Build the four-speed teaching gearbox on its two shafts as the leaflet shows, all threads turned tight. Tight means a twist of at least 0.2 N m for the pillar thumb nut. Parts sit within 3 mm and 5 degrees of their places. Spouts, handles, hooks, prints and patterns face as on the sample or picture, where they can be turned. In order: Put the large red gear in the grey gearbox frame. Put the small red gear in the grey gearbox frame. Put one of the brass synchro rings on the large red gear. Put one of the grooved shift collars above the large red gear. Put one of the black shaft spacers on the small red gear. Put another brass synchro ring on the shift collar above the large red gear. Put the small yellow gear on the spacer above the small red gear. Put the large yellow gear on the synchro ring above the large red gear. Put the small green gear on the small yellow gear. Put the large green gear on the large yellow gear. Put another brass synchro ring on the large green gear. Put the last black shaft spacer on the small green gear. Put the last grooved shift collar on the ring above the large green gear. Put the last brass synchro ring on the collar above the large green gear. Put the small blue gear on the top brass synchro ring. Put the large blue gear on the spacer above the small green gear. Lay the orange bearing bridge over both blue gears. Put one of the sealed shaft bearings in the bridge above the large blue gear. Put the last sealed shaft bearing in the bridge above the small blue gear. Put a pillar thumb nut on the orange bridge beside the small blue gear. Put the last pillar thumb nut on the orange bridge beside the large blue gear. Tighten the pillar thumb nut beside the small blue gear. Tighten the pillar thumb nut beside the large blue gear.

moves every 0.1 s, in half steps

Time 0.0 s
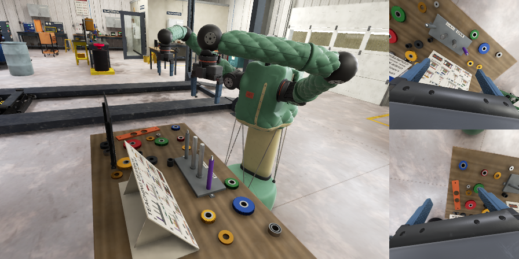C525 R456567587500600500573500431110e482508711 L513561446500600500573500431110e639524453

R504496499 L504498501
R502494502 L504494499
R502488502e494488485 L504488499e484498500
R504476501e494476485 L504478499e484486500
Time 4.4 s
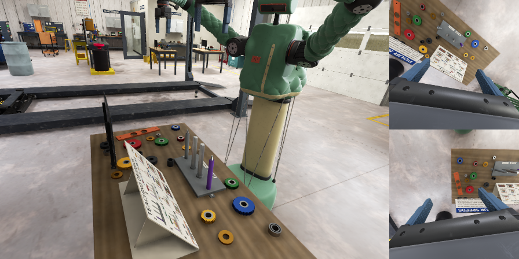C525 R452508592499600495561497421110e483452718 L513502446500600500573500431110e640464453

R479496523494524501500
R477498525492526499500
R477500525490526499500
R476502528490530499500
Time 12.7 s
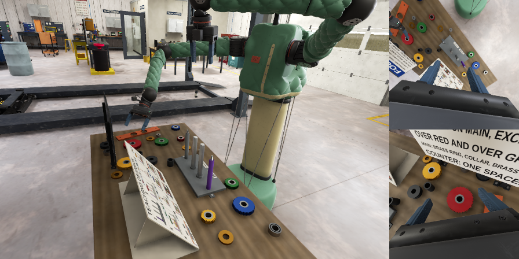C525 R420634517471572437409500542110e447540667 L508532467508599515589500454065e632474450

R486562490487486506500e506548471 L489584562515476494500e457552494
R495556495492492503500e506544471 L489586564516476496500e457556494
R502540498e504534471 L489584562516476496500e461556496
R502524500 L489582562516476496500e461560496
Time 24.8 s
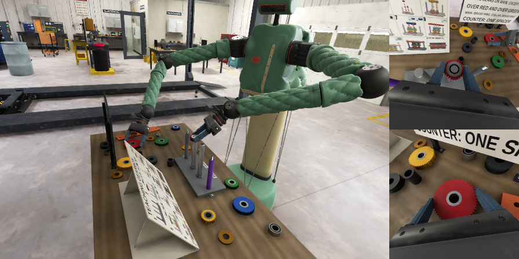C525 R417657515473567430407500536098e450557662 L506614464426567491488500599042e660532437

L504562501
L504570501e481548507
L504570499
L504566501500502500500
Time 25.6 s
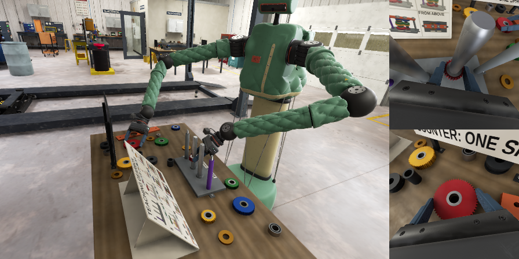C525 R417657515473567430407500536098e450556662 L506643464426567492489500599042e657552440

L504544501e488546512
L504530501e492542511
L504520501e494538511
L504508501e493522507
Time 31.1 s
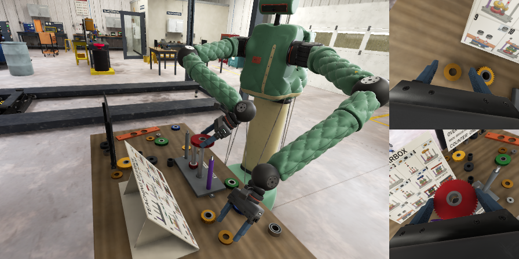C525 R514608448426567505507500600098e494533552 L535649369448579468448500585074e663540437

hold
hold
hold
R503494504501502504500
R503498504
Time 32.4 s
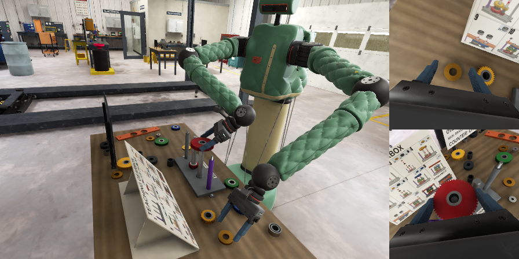C525 R514612448426567506507500600098e495535551 L535649369448579468448500585074e663540437

R501496504
hold
hold
R501492504 L501496506
R501502504 L501506508
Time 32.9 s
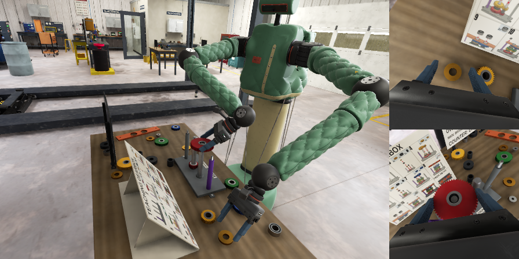C525 R514613448426567506507500600098e495536551 L535649369448579468448500585074e663540437

R501516504 L499516510
R499540504 L499528510
R499558504 L499534508
R499568504498500502500 L499530508
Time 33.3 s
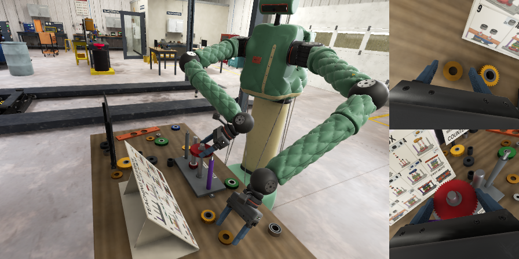C525 R514620448426567506507500600098e497541550 L535654370448579468448500585074e661544438

R499566504 L499518506
R499562506 L501506508
R501558506
R501554504
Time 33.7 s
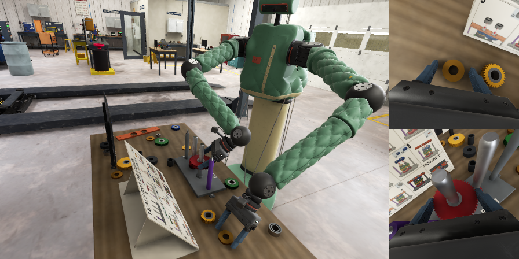C525 R513635448425566505507500600097e500550550 L535658370448579468448500585074e660546438

R501550504
R499542504 L501494506
R499536504
R499526504
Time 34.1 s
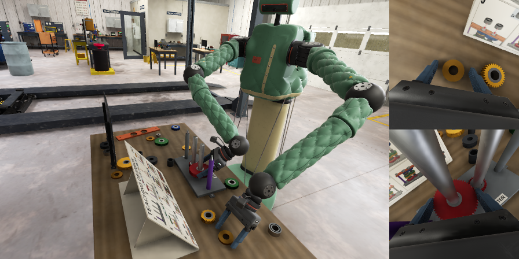C525 R513648448425566505507500600097e503557549 L535658370448579468448500585074e660545438

R501516506
R501502504
R499502504500500500510 L501494508498500500465
R499498504500500500506
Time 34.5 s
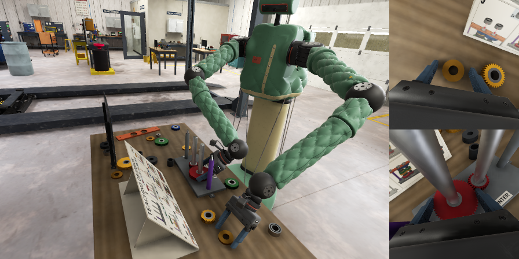C525 R513652448426567505507500600097e504559549 L535658370447579468448500585074e660545438

hold
R501498504
hold
hold
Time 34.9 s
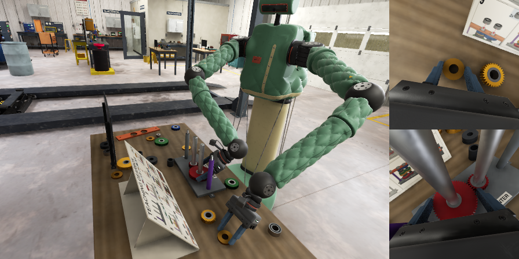C525 R513651448425566505507500600103e504559549 L535658370447579468448500585051e660546438

hold
hold
hold
R501486504
R501470504
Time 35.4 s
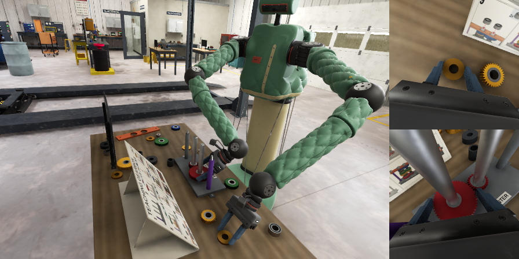C525 R513650448425566505507500600103e504559549 L535658370447579468448500585051e660546438

R500444502
R498424502
R498406502e489450495
R499394504 L501494504
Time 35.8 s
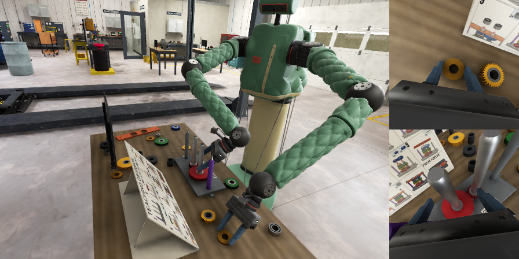C525 R513634448425566505507501600103e500550550 L535658370447579468448500585051e660546438

R500388502 L501484504
R501392504 L501468506
R499394504 L498440516
R495400507 L494416529500502500500e507468495
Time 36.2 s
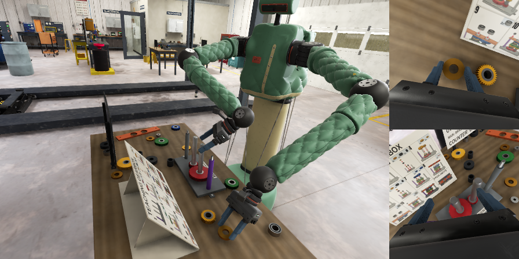C525 R513611448425567505507500600103e495536551 L534650371447579468448500585051e662542438

R482424515 L488404546500506500500e509458495
R463446524500500498500 L485404561500508500500e507456495
R440472535500498498500 L480406572500510500500
R419488542500496498482 L478408574500510500500
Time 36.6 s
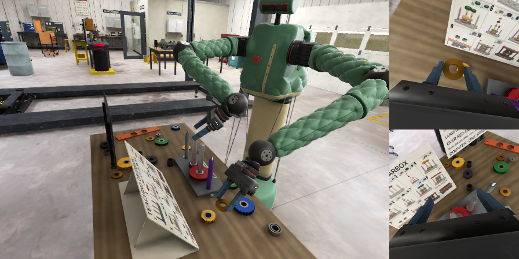C525 R503602454426567504506501600103e487528558 L531630384445578471453500588051e669530436

R410506547499492496500 L480410574500510498500
R410518545501490492500 L478410574502510500500e498466498
R412530545501488492500 L478408574502510500500
R415540543501486492500 L480410574500510500500
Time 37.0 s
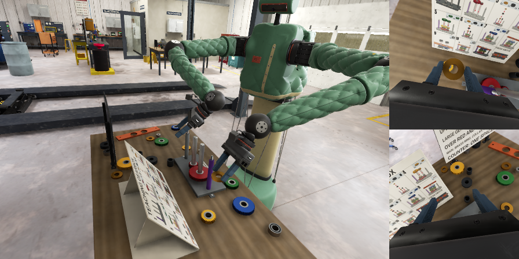C525 R484607463429571498498500600085e474528572 L527612399444579475459500591051e674521436

R419550542501484494500 L479416578500508500500
R419556540499484494500e463524554 L478426582500508500500e484470498
R423558537499480494500 L475454593
R424564533501476492500 L470474603
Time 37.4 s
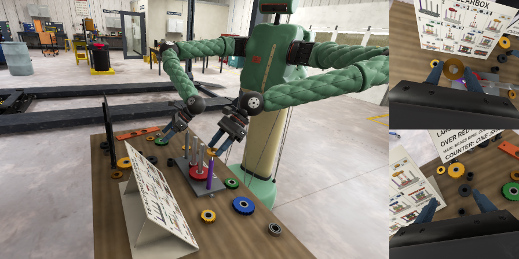C525 R467620471434574489484500599085e464531587 L522600417443579477463501593051e674514436

R430572530501472492500 L468494612e455506498
R437576527501470492500 L467500610500502500500
R447576524503472493500e487538536 L469504606
R460568518501478494500e496536517 L475508595
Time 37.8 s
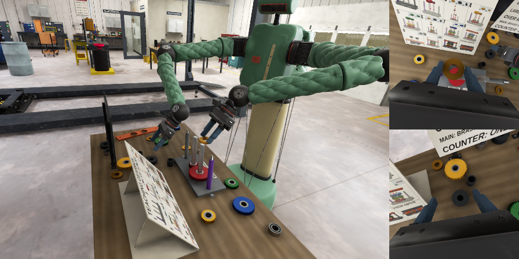C525 R455636476441578478465500594085e459537599 L515600439443579477464501593051e668515436

R474566514501484496500e503538506 L483522575
R485556510500490498500e508540497 L489534548
R495540505 L494532525
R498524502 L499524508
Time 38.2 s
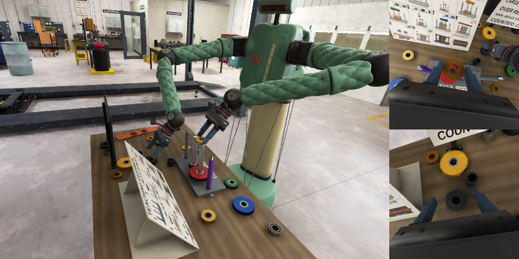C525 R451647477444579474459500591085e458543601 L513607447443579477464500593051e662520436

R500508502 L501510504
L501500504
R501496504
hold
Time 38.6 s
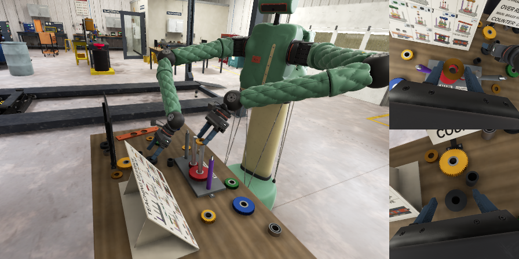C525 R452648477444579474459501591085e459544601 L513608448443579477464500593051e662521436

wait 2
R500498502
R502498502 L499496504
hold
R500496502
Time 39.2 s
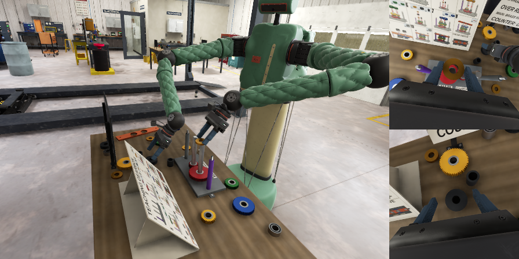C525 R452648477444579474459501591085e459544601 L513608448443579477464500593051e662521436

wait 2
L503498504
L505502503
L505504503
L505504503
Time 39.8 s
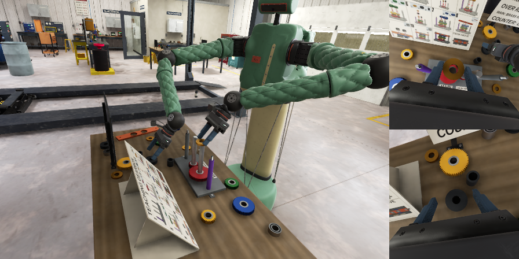C525 R452648477444579474459501591085e459544601 L513609448443579477464500593051e662522436

L505504503
L505506503500500502500
L503506504
L501506504500500500500
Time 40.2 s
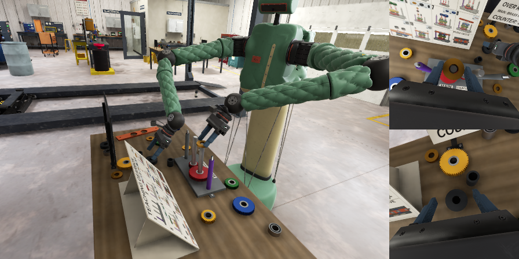C525 R452648477444579474459501591085e459544601 L514611448442578478464500593051e663523436

L499504504
L501506504
hold
L500500502
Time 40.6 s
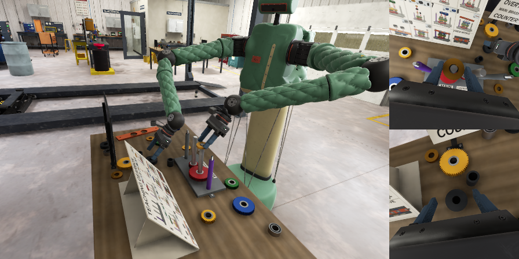C525 R452648477444579474459501591085e459544601 L514613448442579478464500593051e662524436

Le482500501
L501496504
hold
R500504502 L501502504
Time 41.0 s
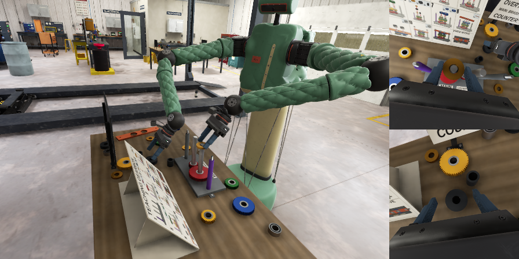C525 R452648477444579474459501591085e459544601 L514613448442579478464500593051e662524436

R501514504 L501512504
R501526504502500500500 L501528504
R499534504 L501546504e476528501
R500534502e517528477 L501558504
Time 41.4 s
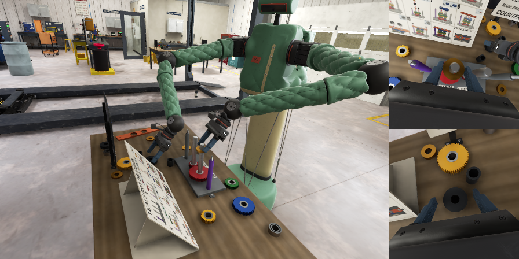C525 R452653477444579475459500591085e460548600 L514618448442579478464500593051e661527436

R500526502 L501562504
R500510500 L501558504
L501562504
L501554504
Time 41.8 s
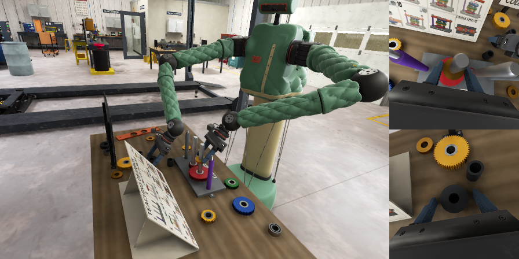C525 R452658477444579475459500591085e461550599 L514633448442579478464500593051e658535437

L501548504
L501544504e475530506
L501542504
L501532504
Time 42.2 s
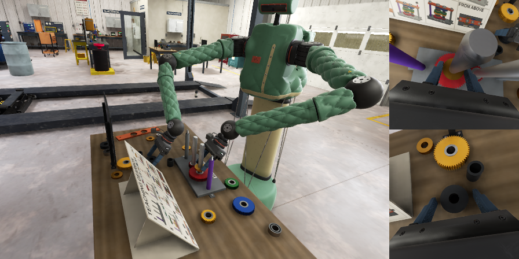C525 R452658477444579475459500591085e461550599 L514644448442579478464500593051e657542438

L501522504
L501510504
hold
L501498504
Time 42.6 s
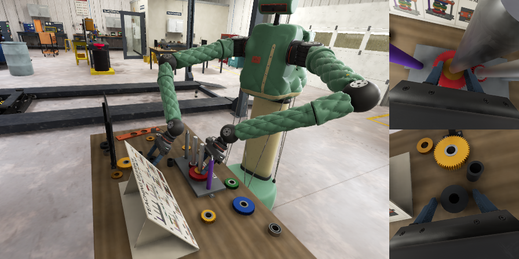C525 R452658477444579475459500591085e461550599 L514647448442579478464500593051e656545439

R501498504500500500465 L501498504500500500510
L501498504500500500507
hold
R500496502
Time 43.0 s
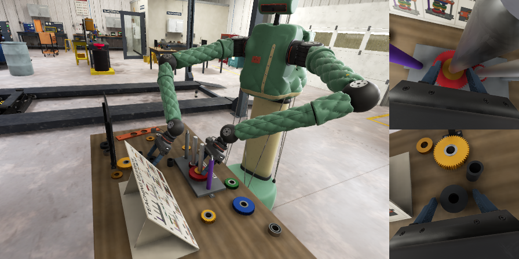C525 R452658477444579475459500591085e461550599 L514647448442579478464500593059e656545439

hold
hold
hold
hold
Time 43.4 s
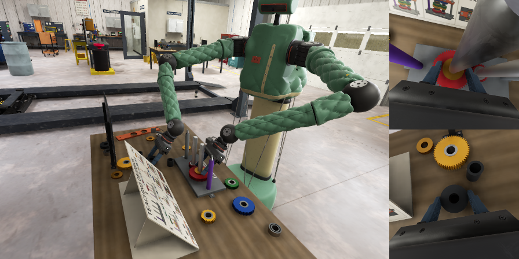C525 R452658477444579475459500591062e461550599 L514647448442579478464500593058e656545439

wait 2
R500484502 L507488505
R500468502 L515476508
R506438499 L528458514e516478496
R516414498 L539444519e525468494
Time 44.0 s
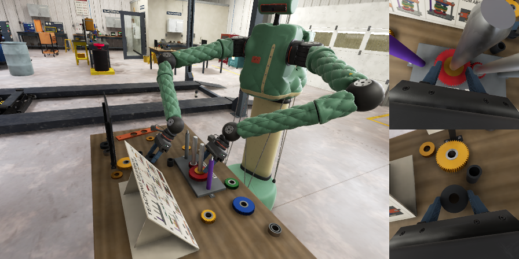C525 R452653477444579475459500591062e460547600 L517644449442579478464500593058e660542438

R533396489 L549434515e537460493
R548398483e505460477 L552438511
R559404473500502498500e513460462 L549452489
R564408467 L544468465
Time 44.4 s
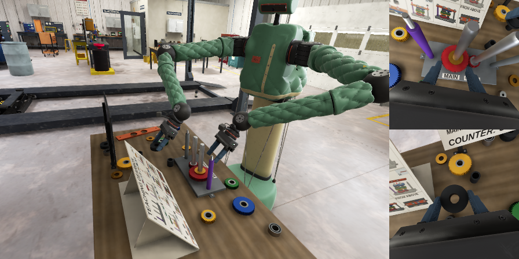C525 R459635474444579475459500591062e459535598 L526632451442578478464500593058e672534437

R572420465 L547486445
R576418465 L552486428e545478502
R578422467 L559486421e541470502
R580424466498500502500 L559484419
